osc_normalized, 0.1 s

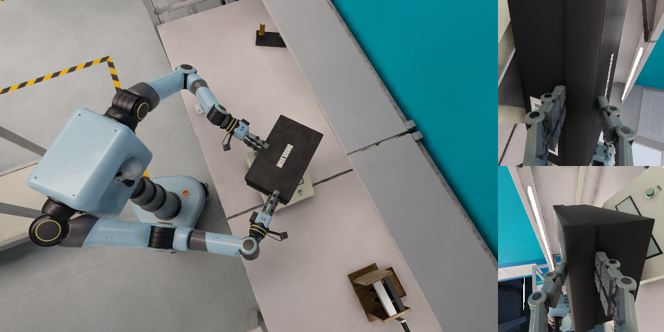R 648 181 1052, 5 97 -24, 0 -24 -97, 36. L 528 351 1052, 92 -8 -38, 38 -3 93, 39. Camera 649 -56 2103, -13 28 -95, 92 40 -1

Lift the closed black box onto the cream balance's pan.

[-0.001, 0.000, -0.009, 0.000, 0.000, 0.000, 0.53, -0.002, 0.000, -0.005, 0.000, 0.000, 0.000, 0.52]
